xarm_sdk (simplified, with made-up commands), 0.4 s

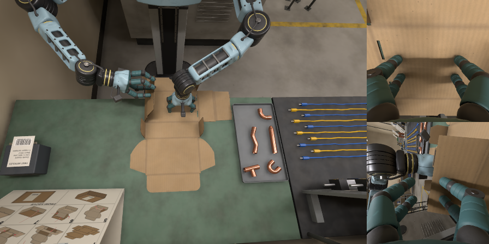R 475 -84 158, 5 92 -38, 13 -38 -92, 39, tips 19 -28 131, 19 27 131, -19 29 131, -19 -28 131. L 501 43 16, 0 0 -100, -1 -100 0, 85, tips 19 51 131, 19 -50 131, -19 -50 131, -19 51 131. Base. Camera 829 -11 795, -31 8 -95, 5 100 6
right.set_servo_cartesian([474.8, -83.9, 158.2, -112.5, -7.9, 0.2])
right.set_gripper_position(297)
right.move_thumb(18.7, -28.3, 131.4)
right.move_index(18.6, 26.9, 131.1)
right.move_middle(-18.6, 28.6, 131.0)
right.move_ring(-18.6, -28.0, 130.8)
left.set_servo_cartesian([500.7, 43.2, 16.3, -180.0, -0.2, -0.5])
left.set_gripper_position(645)
left.move_thumb(18.5, 51.0, 131.3)
left.move_index(18.6, -50.0, 131.2)
left.move_middle(-18.6, -50.3, 131.2)
left.move_ring(-18.6, 51.1, 131.1)
base.move(0.0, 0.0, 0.0)

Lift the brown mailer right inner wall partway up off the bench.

right.set_servo_cartesian([467.6, -194.8, 146.6, -117.2, -7.9, -0.2])
right.set_gripper_position(306)
right.move_thumb(18.6, -28.0, 130.9)
right.move_index(18.6, 28.2, 131.1)
right.move_middle(-18.6, 27.7, 130.5)
right.move_ring(-18.6, -28.3, 130.8)
left.set_servo_cartesian([500.2, 43.4, 7.9, -179.8, -0.2, -0.6])
left.set_gripper_position(625)
left.move_thumb(17.9, 49.5, 131.8)
left.move_index(18.6, -48.1, 131.5)
left.move_middle(-18.6, -49.6, 131.6)
left.move_ring(-18.6, 50.7, 131.6)
